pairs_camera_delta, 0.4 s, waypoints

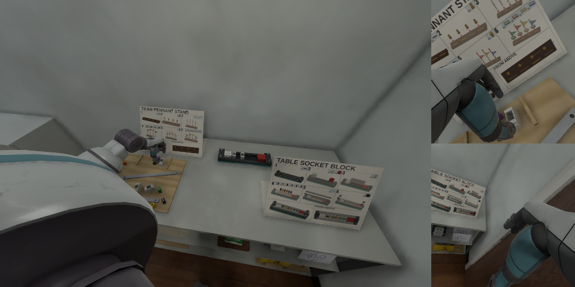R 466 300 -104, 0 72 70, 56 -58 59, 119, tips 21 -14 152, 30 130 154, 6 130 154. L -324 70 849, 0 71 70, -21 69 -70, 37, tips 21 -18 153, 21 -97 155, 9 -54 93. Base. Head 34 44. Camera 731, 0 -72 -70

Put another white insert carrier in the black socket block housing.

R: position x=+0 y=+0 z=+0 rotation rx=-0.1 ry=+0.0 rz=+0.0 thumb thumb_x=+0 thumb_y=+0 thumb_z=+0 index index_x=+0 index_y=+0 index_z=+0 middle middle_x=+0 middle_y=+0 middle_z=+0 | L: position x=-8 y=+13 z=+11 rotation rx=+0.0 ry=-0.3 rz=+0.3 grip=-1 thumb thumb_x=+0 thumb_y=+1 thumb_z=+0 index index_x=+0 index_y=+0 index_z=+0 middle middle_x=+0 middle_y=+0 middle_z=+0 | base forward=+0 left=+0 turn_left=+0.0
